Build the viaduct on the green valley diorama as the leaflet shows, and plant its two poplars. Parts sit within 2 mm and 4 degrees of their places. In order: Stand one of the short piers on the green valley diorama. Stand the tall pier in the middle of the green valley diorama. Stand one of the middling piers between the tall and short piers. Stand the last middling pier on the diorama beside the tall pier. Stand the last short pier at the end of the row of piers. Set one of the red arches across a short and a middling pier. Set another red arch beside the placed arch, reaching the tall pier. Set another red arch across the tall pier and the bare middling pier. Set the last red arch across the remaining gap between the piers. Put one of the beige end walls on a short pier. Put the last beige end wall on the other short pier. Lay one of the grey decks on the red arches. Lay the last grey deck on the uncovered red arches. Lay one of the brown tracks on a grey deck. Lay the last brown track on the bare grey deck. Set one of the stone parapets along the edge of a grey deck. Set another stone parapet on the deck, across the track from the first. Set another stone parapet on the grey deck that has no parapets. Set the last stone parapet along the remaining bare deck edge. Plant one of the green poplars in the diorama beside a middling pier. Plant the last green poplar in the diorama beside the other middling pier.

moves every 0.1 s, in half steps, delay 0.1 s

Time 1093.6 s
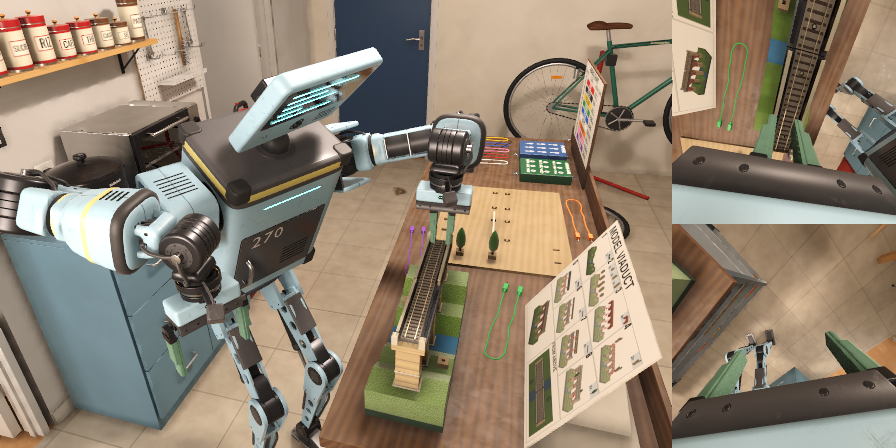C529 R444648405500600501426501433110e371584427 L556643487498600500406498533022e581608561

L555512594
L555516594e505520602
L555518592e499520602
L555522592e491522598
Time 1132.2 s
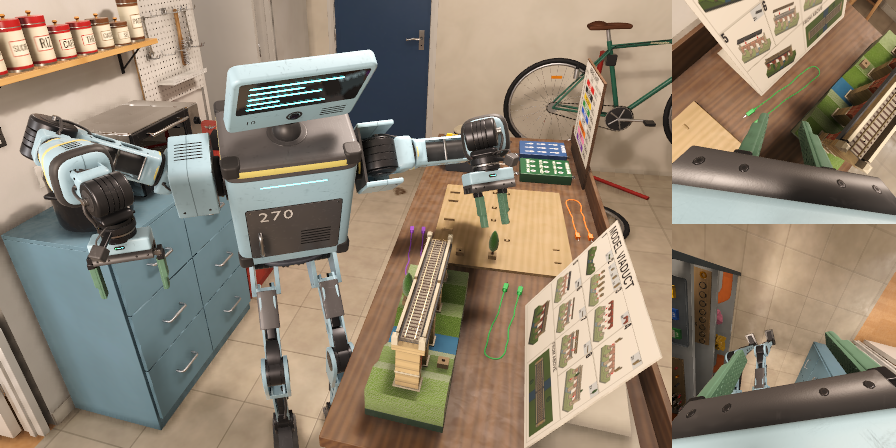C529 R394648452500600501402501478110e341584507 L592649507508588452401500484043e604635601

L535526562500536498500
L531528568500538498500
L527532572500538500500
L525532574500538500500e453530562
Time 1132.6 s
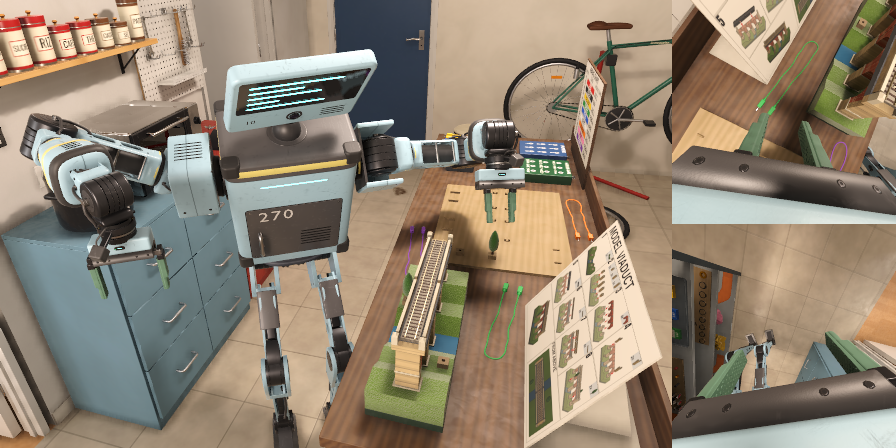C529 R394648452500600501402500478110e341584507 L599655521494587451401500512043e594644615

L523532574500538500500e456524550
L519530566500536500500e464522536
L514528558500536500500
L512526548500538500500e480502522
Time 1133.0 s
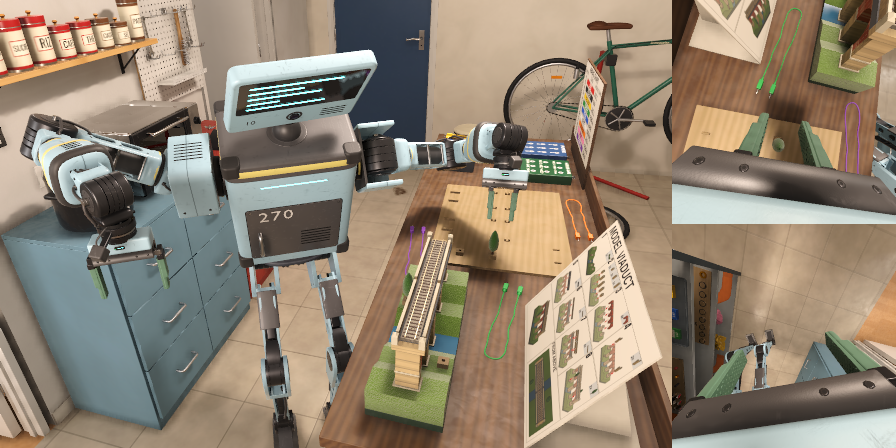C529 R394648452500600501402500478110e341584507 L603661536481587454408500538043e586649624

L512528544500536502500e484490522
L514540550500524500500
L518550554
L512546538
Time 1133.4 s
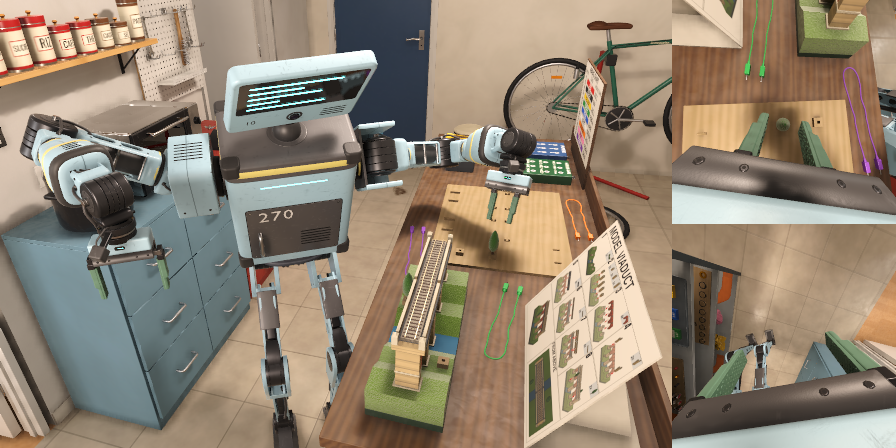C529 R394648452500600501402500478110e341584507 L606669546473586457416500554043e581649629

L506538516502500500500
L502524504
L500512500
L500504500
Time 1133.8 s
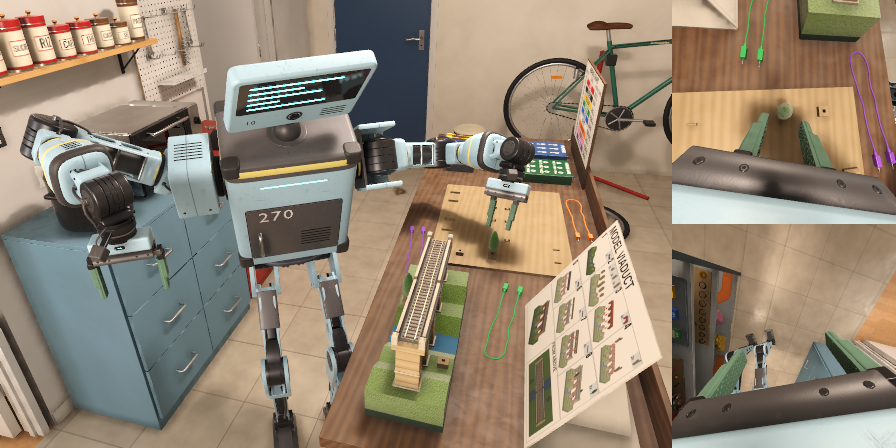C529 R394648452500600501402500478110e341584507 L607675548473587458416500554043e579650631

hold
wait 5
L498508496
L494518492
L490532484e498510498
